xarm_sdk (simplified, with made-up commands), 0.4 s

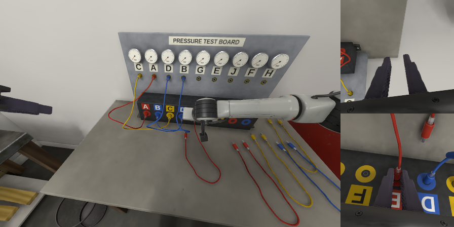R 565 -162 69, 62 -13 -77, 21 98 1, 14. L 442 369 264, 64 -1 -77, 0 100 0, 26. Base. Head -4 42. Camera 154 -6 486, 74 -5 -67, -7 -100 0
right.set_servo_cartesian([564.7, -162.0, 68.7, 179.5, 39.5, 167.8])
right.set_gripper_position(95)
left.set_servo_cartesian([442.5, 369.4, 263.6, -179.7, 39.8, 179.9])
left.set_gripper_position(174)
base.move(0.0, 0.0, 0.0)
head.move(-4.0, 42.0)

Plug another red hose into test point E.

right.set_servo_cartesian([563.7, -162.8, 69.5, 179.4, 40.1, 167.2])
right.set_gripper_position(174)
left.set_servo_cartesian([442.3, 369.3, 263.8, -179.8, 39.9, 179.9])
base.move(-0.2, 0.0, 0.0)
head.move(-4.1, 42.0)
